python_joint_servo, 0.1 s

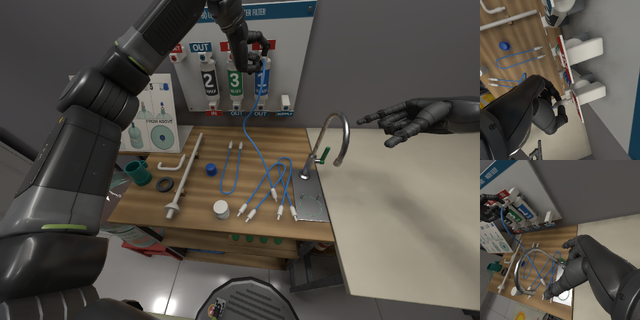R joints -39 121 53 101 -33 42 -146, 524 -159 246, -28 81 -52, 95 16 -28, 72, tips 15 -12 123, 15 106 124, 6 44 74, -10 40 66, -21 39 60. L joints 112 30 -67 70 88 -89 164, 682 119 321, 57 -72 -39, 10 -41 91, 2, tips 18 -34 107, 18 -56 110, 6 -45 63, -10 -43 56, -22 -42 50. Torso joints 182. Base. Head 18 39. Camera 174 25 481, 61 24 -75, 30 -95 -6
right.servo_j([-0.684, 2.108, 0.921, 1.770, -0.576, 0.726, -2.541])
right.gripper.move(0.072)
right.move_thumb(0.015, -0.012, 0.123)
right.move_index(0.015, 0.106, 0.124)
right.move_middle(0.006, 0.044, 0.074)
right.move_ring(-0.010, 0.040, 0.066)
right.move_little(-0.021, 0.039, 0.060)
left.servo_j([1.948, 0.518, -1.175, 1.217, 1.544, -1.551, 2.858])
left.gripper.move(0.002)
left.move_thumb(0.018, -0.034, 0.107)
left.move_index(0.018, -0.056, 0.110)
left.move_middle(0.006, -0.045, 0.063)
left.move_ring(-0.010, -0.043, 0.056)
left.move_little(-0.022, -0.042, 0.050)
torso.move(0.182)
base.move(0.000, 0.000, 0.000)
head.move(0.312, 0.682)

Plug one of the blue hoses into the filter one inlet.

right.servo_j([-0.686, 2.110, 0.922, 1.767, -0.574, 0.726, -2.542])
right.move_index(0.016, 0.106, 0.124)
right.move_middle(0.006, 0.043, 0.074)
right.move_little(-0.022, 0.039, 0.060)
left.servo_j([1.948, 0.513, -1.176, 1.203, 1.542, -1.549, 2.851])
left.gripper.move(0.000)
left.move_thumb(0.021, -0.054, 0.094)
left.move_index(0.024, -0.033, 0.093)
